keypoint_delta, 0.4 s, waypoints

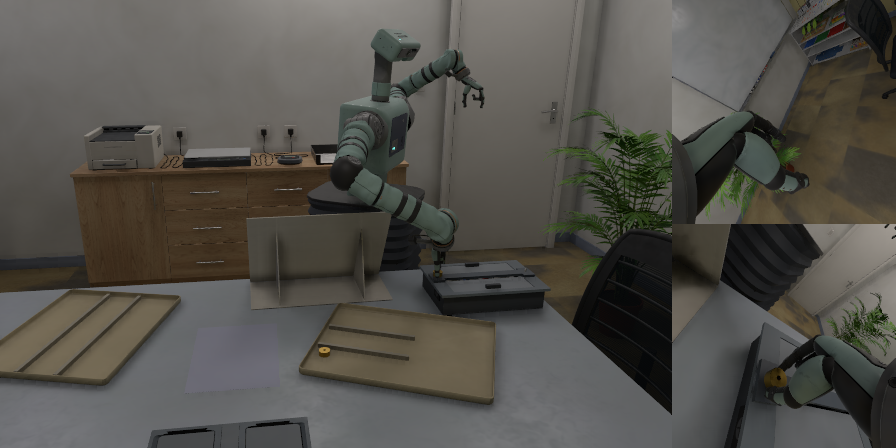R 299 647 1525, 0 100 0, 30 0 95, 14, tips 13 21 105, 14 58 105, 6 38 52. L 554 253 2309, 0 100 0, -92 0 39, 34, tips 12 -7 105, 12 -72 105, 5 -37 62. Base. Camera 742, 0 31 95, 100 0 0

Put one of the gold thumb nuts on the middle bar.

R501500500496499491502499508t500493500i499507500m500498506 L500500500505500498497500502t500501500i500499500m500500500 B500500500
